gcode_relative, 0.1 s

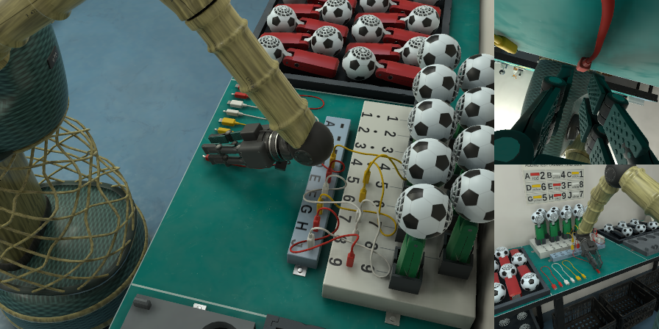R 622 -232 43, -86 31 -41, -34 -94 0, 19. Camera 798 -1071 889, -9 68 -73, 100 8 -5

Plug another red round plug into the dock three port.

G91 G1 X0.3 Y0.2 Z-3.3
